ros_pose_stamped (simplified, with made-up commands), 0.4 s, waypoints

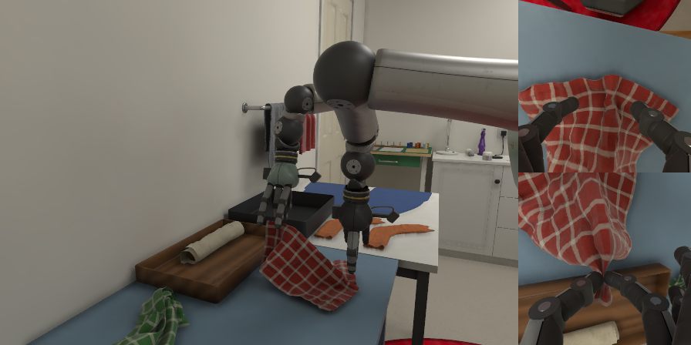R 625 54 154, -2 26 -97, -3 97 26, 0, tips 0 -10 145, 23 77 145, 0 6 148, -23 78 145. L 440 42 77, 0 0 -100, -12 99 0, 54, tips 0 36 145, 23 -103 129, 0 -35 147, -23 -101 130. Camera 283 869 448, 43 -88 -19, -90 -44 0
right_pose: {position: {x: 0.6247, y: 0.0545, z: 0.1542}, orientation: {x: 0.018, y: -0.991, z: -0.129, w: 0.006}}
right_gripper: {position: 0.0000}
right_thumb: {thumb_x: 0.0000, thumb_y: -0.0103, thumb_z: 0.1452}
right_index: {index_x: 0.0230, index_y: 0.0774, index_z: 0.1451}
right_middle: {middle_x: 0.0000, middle_y: 0.0062, middle_z: 0.1476}
right_ring: {ring_x: -0.0230, ring_y: 0.0778, ring_z: 0.1454}
left_pose: {position: {x: 0.4399, y: 0.0416, z: 0.0769}, orientation: {x: -0.061, y: 0.998, z: -0.002, w: 0.000}}
left_gripper: {position: 0.0536}
left_thumb: {thumb_x: 0.0000, thumb_y: 0.0365, thumb_z: 0.1449}
left_index: {index_x: 0.0230, index_y: -0.1026, index_z: 0.1292}
left_middle: {middle_x: 0.0000, middle_y: -0.0348, middle_z: 0.1470}
left_ring: {ring_x: -0.0230, ring_y: -0.1011, ring_z: 0.1302}

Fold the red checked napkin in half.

right_pose: {position: {x: 0.6229, y: 0.0536, z: 0.1502}, orientation: {x: 0.018, y: -0.992, z: -0.127, w: 0.004}}
right_thumb: {thumb_x: 0.0000, thumb_y: 0.0019, thumb_z: 0.1400}
right_index: {index_x: 0.0230, index_y: 0.0781, index_z: 0.1450}
right_middle: {middle_x: 0.0000, middle_y: -0.0129, middle_z: 0.1384}
right_ring: {ring_x: -0.0230, ring_y: 0.0777, ring_z: 0.1455}
left_pose: {position: {x: 0.4515, y: 0.0407, z: 0.0469}, orientation: {x: -0.062, y: 0.998, z: -0.002, w: 0.002}}
left_gripper: {position: 0.0541}
left_thumb: {thumb_x: 0.0000, thumb_y: 0.0370, thumb_z: 0.1448}
left_index: {index_x: 0.0230, index_y: -0.1027, index_z: 0.1295}
left_middle: {middle_x: 0.0000, middle_y: -0.0342, middle_z: 0.1469}
left_ring: {ring_x: -0.0230, ring_y: -0.1022, ring_z: 0.1291}
